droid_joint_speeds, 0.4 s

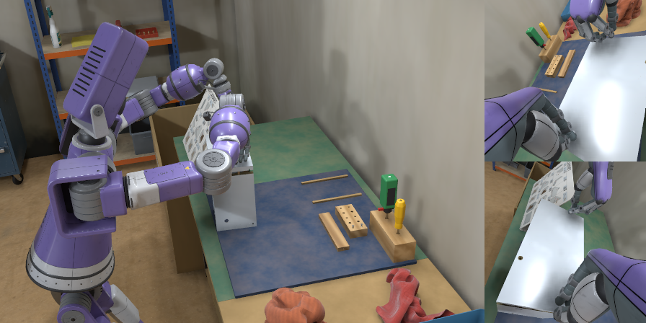R joints 103 -2 -75 74 80 -81 8, 455 163 1124, -9 -22 -97, 39 89 -24, 4, tips 15 33 125, 21 49 125, 4 55 126, -13 57 122. L joints 78 65 -39 84 -94 94 152, 472 397 1124, -19 16 -97, -73 64 25, 0, tips 15 -50 119, 24 -53 126, 3 -47 124, -12 -51 121. Torso joints 506. Base. Camera 210 -1397 1999, 14 86 -49, 98 -20 -6

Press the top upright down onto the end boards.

[-0.04, 0.00, -0.02, 0.01, -0.03, 0.03, 0.00, 1.00, 0.000, 0.017, -0.002, 0.000, 0.000, 0.000, 0.000, -0.004, 0.000, 0.000, -0.009, 0.000, -0.06, 0.02, 0.00, 0.02, 0.00, -0.06, -0.01, 1.00, 0.000, 0.000, 0.000, 0.000, 0.000, 0.000, 0.000, 0.000, 0.000, 0.000, 0.000, 0.000, 0.000, 0.000, 0.000, 0.000]
